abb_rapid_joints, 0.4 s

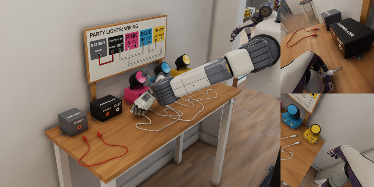R joints -10 60 48 130 73 -101 16, 377 -443 1110, 0 0 -100, 100 0 0, 96, tips 15 -12 123, 21 106 124, 4 106 125, -13 107 122, -28 104 102. L joints 58 33 -84 86 28 -95 154, 603 252 815, 37 -4 -93, -1 -100 4, 1, tips 18 -34 106, 19 -56 107, 6 -44 67, -10 -40 59, -21 -39 54. Torso joints 735. Base. Camera -232 1178 1519, 60 -68 -43, -75 -66 1
T_ROB_R: MoveAbsJ [-9.5,59.9,47.6,130.0,72.5,-100.5,16.1], vmax, fine, tool0;
T_ROB_R: g_MoveTo 96.0;
T_ROB_R: Set_thumb [14.9,-12.0,123.1];
T_ROB_R: Set_index [21.1,105.6,124.2];
T_ROB_R: Set_middle [3.9,106.3,125.3];
T_ROB_R: Set_ring [-12.6,106.7,121.6];
T_ROB_R: Set_little [-28.2,104.4,102.2];
T_ROB_L: MoveAbsJ [57.9,33.4,-84.3,85.8,28.2,-95.4,154.1], vmax, fine, tool0;
T_ROB_L: g_MoveTo 1.1;
T_ROB_L: Set_thumb [17.8,-33.8,105.9];
T_ROB_L: Set_index [18.5,-56.2,107.2];
T_ROB_L: Set_middle [6.4,-43.6,66.5];
T_ROB_L: Set_ring [-9.5,-39.8,59.4];
T_ROB_L: Set_little [-21.0,-39.2,53.8];
Set_torso [734.7];
Set_base [0.0,0.0,0.0];

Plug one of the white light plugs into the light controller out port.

T_ROB_R: MoveAbsJ [-9.7,59.7,47.6,129.9,72.4,-100.5,15.9], vmax, fine, tool0;
T_ROB_L: MoveAbsJ [58.3,40.3,-83.1,85.9,29.1,-90.5,149.9], vmax, fine, tool0;
T_ROB_L: g_MoveTo 0.0;
T_ROB_L: Set_thumb [18.0,-34.7,104.1];
T_ROB_L: Set_index [19.5,-51.2,104.2];
T_ROB_L: Set_middle [6.4,-44.6,62.6];
T_ROB_L: Set_ring [-9.5,-40.8,56.4];
T_ROB_L: Set_little [-21.0,-40.2,51.8];
Set_torso [735.6];
